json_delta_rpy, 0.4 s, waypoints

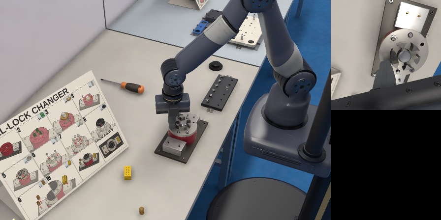R 402 225 81, 0 -1 -100, -87 -49 0, 0. Base. Camera 4 1190 1069, 30 -69 -66, -91 -40 0

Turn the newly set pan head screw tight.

{"arm": {"position": {"x": 0.0, "y": 0.7, "z": 12.2}, "rotation": {"roll": -0.2, "pitch": 0.4, "yaw": -0.2}}}
